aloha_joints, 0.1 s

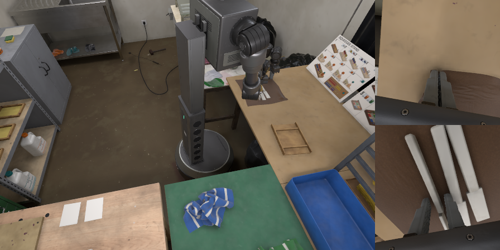R joints 14 -5 -49 81 25 -102 -43, 394 -28 855, -6 -13 -99, 92 -40 0, 25. L joints 32 -8 -22 52 -19 -78 31, 586 61 859, 10 -2 -99, -19 -98 0, 2. Torso joints 945. Base. Camera -466 -911 1864, 21 60 -77, 93 -37 -4
[0.561, -0.135, -0.375, 0.904, -0.337, -1.358, 0.533, 0.02, 0.241, -0.079, -0.853, 1.412, 0.429, -1.781, -0.746, 0.22, 0.945, 0.000, 0.000, 0.000]

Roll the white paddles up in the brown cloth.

[0.562, -0.135, -0.376, 0.904, -0.337, -1.358, 0.532, 0.00, 0.241, -0.079, -0.853, 1.412, 0.429, -1.781, -0.746, 0.00, 0.945, 0.000, 0.000, 0.000]
